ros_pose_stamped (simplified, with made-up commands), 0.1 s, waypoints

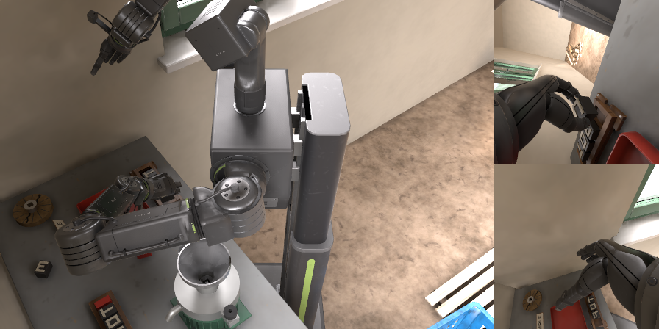R 430 -208 458, 62 23 -75, 3 -96 -26, 81, tips 13 -10 103, 18 89 104, 3 90 105, -11 90 102, -24 88 86. L 298 -100 80, 11 -51 -85, 92 37 -10, 35, tips 13 -15 104, 20 -62 105, 6 -62 105, -9 -35 47, -18 -35 43. Base. Camera 48 771 1170, 1 -67 -74, -100 -1 0
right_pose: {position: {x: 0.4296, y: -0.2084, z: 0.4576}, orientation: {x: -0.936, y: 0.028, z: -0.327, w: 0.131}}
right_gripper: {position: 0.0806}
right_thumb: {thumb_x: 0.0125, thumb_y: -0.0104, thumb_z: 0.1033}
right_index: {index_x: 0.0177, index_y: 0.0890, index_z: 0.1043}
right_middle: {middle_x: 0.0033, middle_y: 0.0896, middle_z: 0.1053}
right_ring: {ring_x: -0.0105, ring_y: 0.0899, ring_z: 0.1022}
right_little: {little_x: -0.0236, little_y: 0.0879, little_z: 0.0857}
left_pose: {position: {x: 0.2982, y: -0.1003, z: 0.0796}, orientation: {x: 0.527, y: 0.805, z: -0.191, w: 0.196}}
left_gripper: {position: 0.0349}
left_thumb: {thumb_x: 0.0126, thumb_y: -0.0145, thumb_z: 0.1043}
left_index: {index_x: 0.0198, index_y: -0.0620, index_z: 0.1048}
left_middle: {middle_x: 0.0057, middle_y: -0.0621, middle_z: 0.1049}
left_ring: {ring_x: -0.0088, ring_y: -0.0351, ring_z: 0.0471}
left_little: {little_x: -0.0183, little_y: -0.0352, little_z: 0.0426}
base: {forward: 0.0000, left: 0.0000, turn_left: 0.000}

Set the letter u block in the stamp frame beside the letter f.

right_pose: {position: {x: 0.4298, y: -0.2082, z: 0.4576}, orientation: {x: -0.935, y: 0.032, z: -0.329, w: 0.131}}
left_pose: {position: {x: 0.3028, y: -0.1272, z: 0.0637}, orientation: {x: 0.432, y: 0.856, z: -0.179, w: 0.222}}
left_gripper: {position: 0.0206}
left_thumb: {thumb_x: 0.0136, thumb_y: -0.0333, thumb_z: 0.1004}
left_index: {index_x: 0.0188, index_y: -0.0524, index_z: 0.1030}
left_middle: {middle_x: 0.0053, middle_y: -0.0525, middle_z: 0.1022}
left_ring: {ring_x: -0.0081, ring_y: -0.0344, ring_z: 0.0477}
left_little: {little_x: -0.0177, little_y: -0.0343, little_z: 0.0435}
base: {forward: 0.0002, left: -0.0003, turn_left: 0.000}
